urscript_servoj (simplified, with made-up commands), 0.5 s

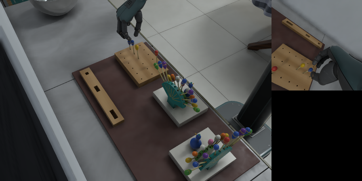R joints 117 75 -122 108 76 -51 40, 542 -316 998, -3 8 -100, 100 0 -3, 17, tips 15 31 124, 23 63 125, 6 62 125, -10 40 66, -21 39 59. Torso joints 700. Base. Camera 905 301 1585, -32 -52 -79, -85 53 0
servoj([2.0435, 1.3015, -2.1373, 1.8856, 1.3275, -0.8859, 0.7044])
rq_move(211)
set_thumb([0.015, 0.031, 0.124])
set_index([0.023, 0.063, 0.125])
set_middle([0.006, 0.062, 0.125])
set_ring([-0.010, 0.040, 0.066])
set_little([-0.021, 0.039, 0.059])
set_torso([0.700])
set_base([0.000, 0.000, 0.0000])

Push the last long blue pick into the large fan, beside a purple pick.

servoj([2.0149, 1.3061, -2.1439, 1.9032, 1.2758, -0.8551, 0.7415])
rq_move(210)
set_base([0.000, 0.000, -0.0001])
